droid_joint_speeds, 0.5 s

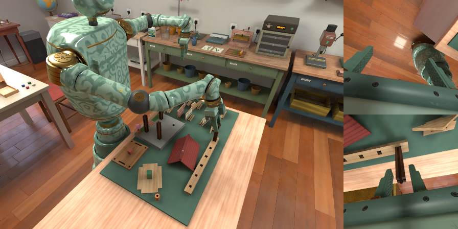R joints 77 6 -63 51 78 -103 -96, 663 -105 116, 30 -8 -95, 23 97 -1, 34. L joints 48 87 -37 108 129 -117 59, 378 481 193, 0 0 -100, 0 -100 0, 110. Torso joints 355. Base. Camera 619 -767 710, -19 74 -64, 97 26 1

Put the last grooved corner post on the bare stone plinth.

[0.03, 0.01, 0.02, 0.05, 0.05, -0.08, 0.05, 1.00, 0.00, 0.00, 0.00, 0.00, 0.00, 0.00, 0.00, 0.00, 0.000, 0.000, 0.000, 0.000]
